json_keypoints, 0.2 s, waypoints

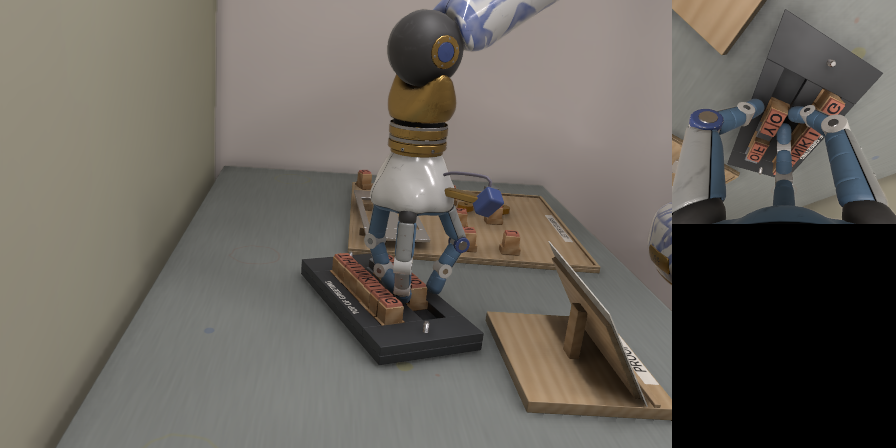R 599 232 40, -2 1 -100, 95 30 -1, 26, tips 0 -34 146, 12 7 147, -12 7 146. Base. Camera 697 946 347, -2 -95 -32, -100 0 6
{"arm": {"points": [600.6, 231.5, 160.1, 576.8, 225.4, 40.5, 620.3, 239.3, 39.8], "thumb": [0.0, -34.2, 146.2], "index": [12.2, 7.2, 146.8], "middle": [-12.3, 7.1, 146.3]}, "base": [0.0, 0.0, 0.000]}

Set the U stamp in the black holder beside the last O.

{"arm": {"points": [600.8, 231.6, 170.6, 577.9, 225.9, 51.0, 619.7, 239.2, 50.3], "thumb": [0.0, -33.9, 146.3], "index": [12.4, 7.6, 146.5], "middle": [-11.1, 5.9, 147.5]}, "base": [0.0, 0.1, 0.000]}
